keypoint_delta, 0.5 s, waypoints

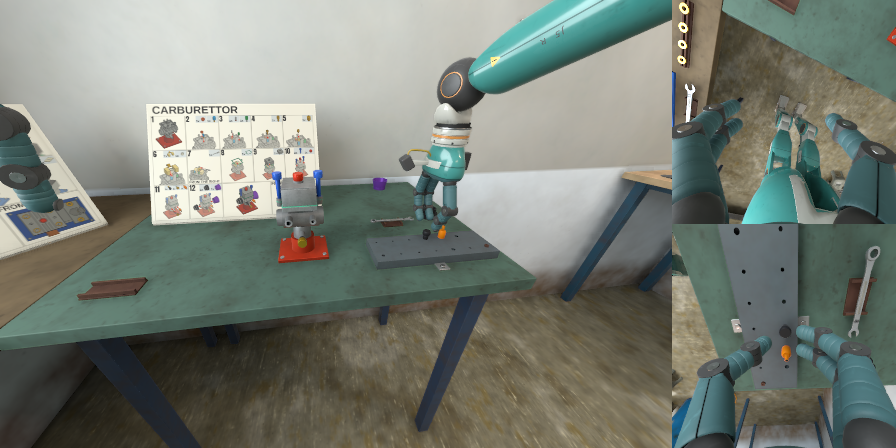R 197 213 414, -1 100 1, -14 -1 99, 27, tips 0 -22 146, 12 21 146, -12 21 147. L -275 61 132, 1 100 1, 87 -1 49, 95, tips 0 56 146, 12 -55 147, -12 -56 147. Base. Head -9 29. Camera 282, 0 48 88, 100 0 0

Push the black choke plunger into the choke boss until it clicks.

R499530499502499496501499505t500499500i500500500m500500500 Lt500500500i500500500m500500500 B500500500 E501500
